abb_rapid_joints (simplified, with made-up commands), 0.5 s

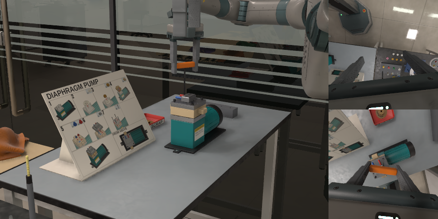R joints 80 53 -71 116 -91 103 110, 536 -286 281, 0 0 -100, -74 -67 0, 79. L joints 8 123 14 115 129 -94 28, 377 460 532, 0 0 -100, 0 100 0, 128. Torso joints 792. Base. Camera 198 1347 640, 24 -93 -30, -97 -25 0
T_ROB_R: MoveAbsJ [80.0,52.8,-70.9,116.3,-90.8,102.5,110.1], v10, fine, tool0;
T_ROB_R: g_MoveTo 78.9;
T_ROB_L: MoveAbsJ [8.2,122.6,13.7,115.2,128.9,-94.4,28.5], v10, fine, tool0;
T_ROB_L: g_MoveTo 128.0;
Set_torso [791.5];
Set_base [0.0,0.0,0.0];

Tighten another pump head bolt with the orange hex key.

T_ROB_R: MoveAbsJ [80.9,52.8,-71.3,116.2,-90.3,102.7,164.7], v10, fine, tool0;
T_ROB_R: g_MoveTo 69.2;
T_ROB_L: MoveAbsJ [8.2,122.6,13.8,115.0,129.0,-94.5,28.4], v10, fine, tool0;
Set_torso [790.2];
Set_base [-0.1,0.1,0.0];
